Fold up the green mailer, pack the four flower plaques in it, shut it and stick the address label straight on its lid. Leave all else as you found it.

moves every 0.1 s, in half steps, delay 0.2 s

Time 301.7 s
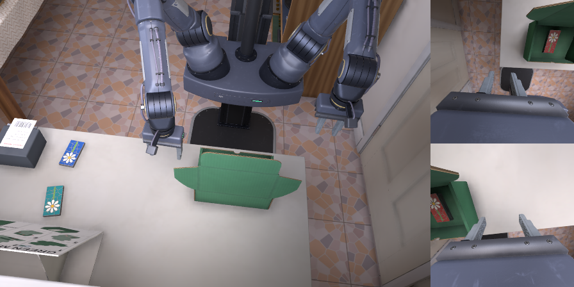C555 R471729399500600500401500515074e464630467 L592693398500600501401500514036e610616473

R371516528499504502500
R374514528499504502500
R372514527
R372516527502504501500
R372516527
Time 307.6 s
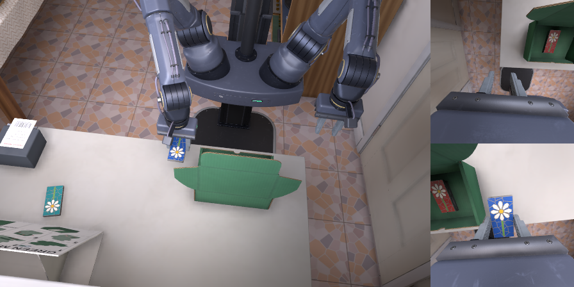C555 R494726403500600500401500513049e471627467 L592693398500600500401500514036e609616473

R626502452498498499500
R626508449498498499500
R606518452
R588530459
R547558478
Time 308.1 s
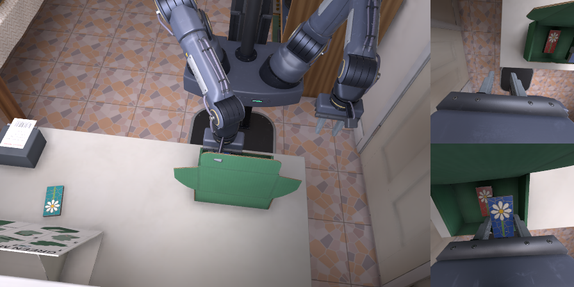C555 R526728390499600500401499511049e490635451 L592693398500600500401500514036e610616473

R515580494
R496584502
R496566502
R498546503
R499524502500500500517
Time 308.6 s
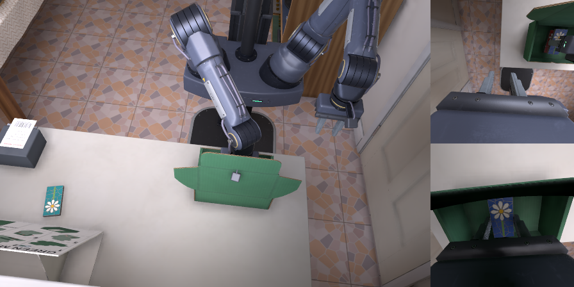C555 R532746387500600500401500511049e496644443 L592693398500600500401500514036e610616473

hold
hold
hold
hold
hold
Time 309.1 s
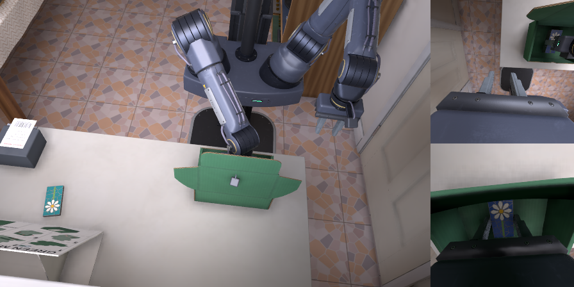C555 R532749387500600500401500511066e496646442 L592694398500600501401500514036e610616473

R499498502
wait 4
R498500503
hold
R496500502
hold
R499498502
